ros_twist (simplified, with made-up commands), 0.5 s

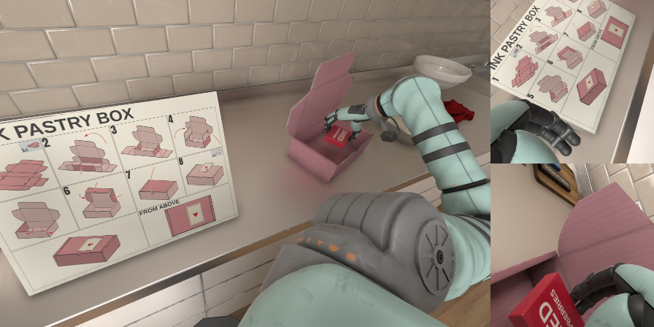R 139 -659 128, 1 -30 -95, 100 3 1, 51, tips 13 8 105, 18 71 105, 3 71 105. L 347 166 183, 0 -1 -100, -50 87 -1, 42, tips 12 -12 105, 17 -67 105, 3 -67 105. Base. Head -55 42. Camera 93 -69 499, 35 -61 -71, -82 -57 9

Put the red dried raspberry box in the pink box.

right_twist: {linear: {x: -0.014, y: -0.186, z: -0.022}, angular: {x: 0.00, y: 0.00, z: -0.43}}
right_gripper: {position: 0.036}
right_thumb: {thumb_x: 0.000, thumb_y: 0.000, thumb_z: 0.000}
right_index: {index_x: 0.000, index_y: 0.000, index_z: 0.000}
right_middle: {middle_x: 0.000, middle_y: 0.000, middle_z: 0.000}
left_twist: {linear: {x: 0.001, y: -0.002, z: 0.000}, angular: {x: 0.00, y: 0.00, z: 0.00}}
left_gripper: {position: 0.042}
left_thumb: {thumb_x: 0.000, thumb_y: 0.000, thumb_z: 0.000}
left_index: {index_x: 0.000, index_y: 0.000, index_z: 0.000}
left_middle: {middle_x: 0.000, middle_y: 0.000, middle_z: 0.000}
cmd_vel: {linear: {x: 0.000, y: 0.000}, angular: {z: 0.000}}
head: {pan: 0.00, tilt: 0.00}
